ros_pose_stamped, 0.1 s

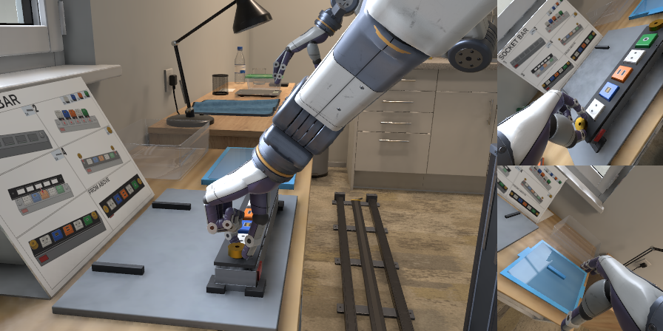R 308 -411 236, 0 0 -100, 100 0 0, 96, tips 15 -12 123, 21 106 124, 4 106 125, -13 107 122, -28 104 102. L 368 233 74, 1 2 -100, -93 36 0, 6, tips 7 -31 125, 24 -58 125, 7 -44 70, -10 -42 62, -22 -41 56. Base. Camera 275 823 368, 13 -95 -28, -99 -14 0
right_pose: {position: {x: 0.3085, y: -0.4105, z: 0.2360}, orientation: {x: 0.707, y: 0.707, z: 0.000, w: 0.000}}
right_gripper: {position: 0.0960}
right_thumb: {thumb_x: 0.0149, thumb_y: -0.0120, thumb_z: 0.1231}
right_index: {index_x: 0.0211, index_y: 0.1056, index_z: 0.1242}
right_middle: {middle_x: 0.0039, middle_y: 0.1063, middle_z: 0.1253}
right_ring: {ring_x: -0.0126, ring_y: 0.1067, ring_z: 0.1216}
right_little: {little_x: -0.0281, little_y: 0.1044, little_z: 0.1022}
left_pose: {position: {x: 0.3676, y: 0.2327, z: 0.0739}, orientation: {x: -0.564, y: 0.825, z: 0.005, w: 0.009}}
left_gripper: {position: 0.0056}
left_thumb: {thumb_x: 0.0072, thumb_y: -0.0306, thumb_z: 0.1246}
left_index: {index_x: 0.0245, index_y: -0.0579, index_z: 0.1246}
left_middle: {middle_x: 0.0065, middle_y: -0.0444, middle_z: 0.0702}
left_ring: {ring_x: -0.0101, ring_y: -0.0419, ring_z: 0.0619}
left_little: {little_x: -0.0217, little_y: -0.0410, little_z: 0.0559}
base: {forward: 0.0000, left: 0.0000, turn_left: 0.000}

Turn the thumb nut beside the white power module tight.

right_pose: {position: {x: 0.3092, y: -0.4103, z: 0.2358}, orientation: {x: 0.707, y: 0.707, z: 0.000, w: 0.000}}
left_pose: {position: {x: 0.3698, y: 0.2339, z: 0.0733}, orientation: {x: -0.564, y: 0.825, z: 0.006, w: 0.010}}
left_gripper: {position: 0.0000}
left_thumb: {thumb_x: 0.0053, thumb_y: -0.0416, thumb_z: 0.1230}
left_index: {index_x: 0.0261, index_y: -0.0509, index_z: 0.1231}
left_middle: {middle_x: 0.0065, middle_y: -0.0444, middle_z: 0.0694}
left_ring: {ring_x: -0.0102, ring_y: -0.0419, ring_z: 0.0613}
left_little: {little_x: -0.0214, little_y: -0.0410, little_z: 0.0560}
base: {forward: 0.0000, left: -0.0001, turn_left: 0.000}
